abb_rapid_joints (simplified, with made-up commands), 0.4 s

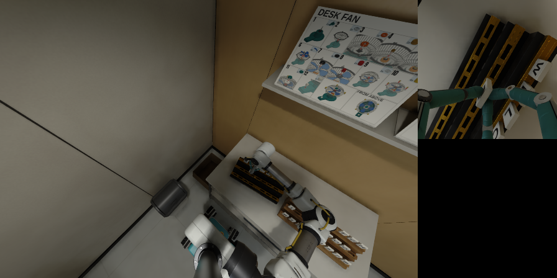R joints 77 16 -83 103 78 -97 78, 521 61 160, -1 0 -100, 99 12 -1, 3, tips 0 -12 198, 4 3 196, -5 3 197. Torso joints 434. Base. Camera 36 42 1128, 41 37 -83, 67 -74 0
MoveAbsJ [77.1,16.4,-82.7,103.0,78.4,-96.5,78.2], v10, fine, tool0;
g_MoveTo 2.6;
Set_thumb [0.0,-12.4,198.0];
Set_index [3.8,3.2,196.5];
Set_middle [-4.7,3.2,196.9];
Set_torso [434.4];
Set_base [0.0,0.0,0.0];

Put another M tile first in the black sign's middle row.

MoveAbsJ [75.3,7.3,-85.7,94.2,75.0,-93.2,77.9], v200, fine, tool0;
g_MoveTo 33.6;
Set_thumb [0.0,18.6,184.6];
Set_index [-10.2,-21.8,184.5];
Set_middle [14.3,-21.8,182.9];
Set_base [0.0,-0.1,0.0];
